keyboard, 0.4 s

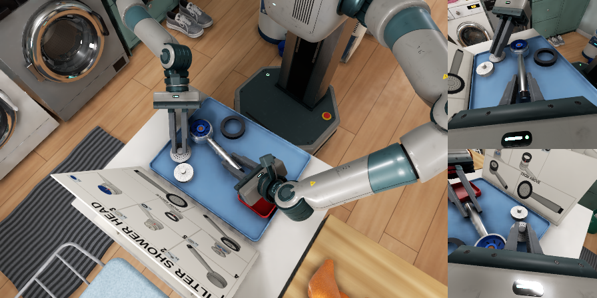R -163 775 370, -1 58 -81, -100 0 1, 18. L -14 780 332, -54 58 62, 75 0 66, 26. Base. Camera 806, -4 90 43, 100 4 0

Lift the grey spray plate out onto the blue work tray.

R> r7 z14 L> x26
